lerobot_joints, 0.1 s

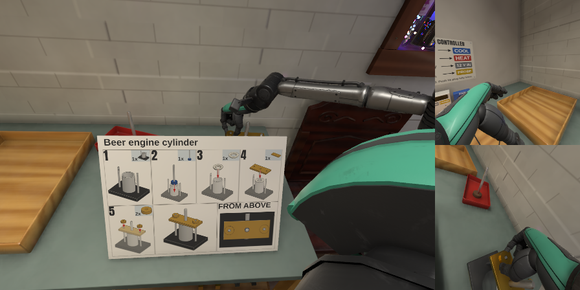R joints 61 93 -69 104 77 -42 18, 473 -466 140, -2 0 -100, 100 -1 -2, 12, tips 14 27 125, 16 64 125, 6 44 73, -10 41 65, -22 40 59. L joints -9 10 12 137 20 -50 36, 485 249 204, 61 -41 -67, -78 -48 -41, 96, tips 15 12 123, 21 -106 124, 4 -106 125, -13 -107 122, -28 -104 102. Torso joints 273. Base. Head -41 37. Camera 107 -58 555, 54 -53 -66, -65 -75 6
{"right_j1.pos": 61.0, "right_j2.pos": 92.9, "right_j3.pos": -69.1, "right_j4.pos": 103.9, "right_j5.pos": 77.5, "right_j6.pos": -41.7, "right_j7.pos": 17.8, "right_grip.pos": 12, "right_thumb_x.pos": 13.6, "right_thumb_y.pos": 27.3, "right_thumb_z.pos": 124.6, "right_index_x.pos": 15.9, "right_index_y.pos": 63.9, "right_index_z.pos": 124.9, "right_middle_x.pos": 6.2, "right_middle_y.pos": 43.8, "right_middle_z.pos": 72.7, "right_ring_x.pos": -9.8, "right_ring_y.pos": 40.9, "right_ring_z.pos": 65.0, "right_little_x.pos": -21.7, "right_little_y.pos": 40.0, "right_little_z.pos": 58.7, "left_j1.pos": -9.4, "left_j2.pos": 9.8, "left_j3.pos": 12.2, "left_j4.pos": 136.6, "left_j5.pos": 19.7, "left_j6.pos": -50.0, "left_j7.pos": 35.7, "left_grip.pos": 100, "left_thumb_x.pos": 15.0, "left_thumb_y.pos": 12.0, "left_thumb_z.pos": 123.1, "left_index_x.pos": 21.1, "left_index_y.pos": -105.6, "left_index_z.pos": 124.2, "left_middle_x.pos": 4.0, "left_middle_y.pos": -106.2, "left_middle_z.pos": 125.3, "left_ring_x.pos": -12.6, "left_ring_y.pos": -106.9, "left_ring_z.pos": 121.5, "left_little_x.pos": -28.1, "left_little_y.pos": -104.4, "left_little_z.pos": 102.2, "t1.pos": 272.9, "forward.pos": 0.0, "left.pos": 0.0, "turn_left.pos": 0.0, "pan.pos": -41.1, "tilt.pos": 36.9}

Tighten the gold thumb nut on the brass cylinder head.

{"right_j1.pos": 61.0, "right_j2.pos": 92.9, "right_j3.pos": -69.0, "right_j4.pos": 104.0, "right_j5.pos": 77.4, "right_j6.pos": -41.8, "right_j7.pos": 17.9, "right_grip.pos": 16, "right_thumb_x.pos": 16.6, "right_thumb_y.pos": 23.3, "right_thumb_z.pos": 124.6, "right_index_x.pos": 13.9, "right_index_y.pos": 68.9, "right_index_z.pos": 124.9, "right_middle_x.pos": 6.2, "right_middle_y.pos": 43.8, "right_middle_z.pos": 72.8, "right_ring_x.pos": -9.8, "right_ring_y.pos": 40.9, "right_ring_z.pos": 64.2, "right_little_x.pos": -21.5, "right_little_y.pos": 40.0, "right_little_z.pos": 58.8, "left_j1.pos": -9.4, "left_j2.pos": 9.8, "left_j3.pos": 12.2, "left_j4.pos": 136.6, "left_j5.pos": 19.7, "left_j6.pos": -50.0, "left_j7.pos": 35.7, "left_grip.pos": 100, "left_thumb_x.pos": 15.0, "left_thumb_y.pos": 11.9, "left_thumb_z.pos": 123.1, "left_index_x.pos": 21.1, "left_index_y.pos": -105.6, "left_index_z.pos": 124.2, "left_middle_x.pos": 4.0, "left_middle_y.pos": -106.2, "left_middle_z.pos": 125.3, "left_ring_x.pos": -12.6, "left_ring_y.pos": -106.9, "left_ring_z.pos": 121.5, "left_little_x.pos": -28.1, "left_little_y.pos": -104.4, "left_little_z.pos": 102.2, "t1.pos": 272.9, "forward.pos": -0.1, "left.pos": 0.1, "turn_left.pos": 0.0, "pan.pos": -41.1, "tilt.pos": 36.9}
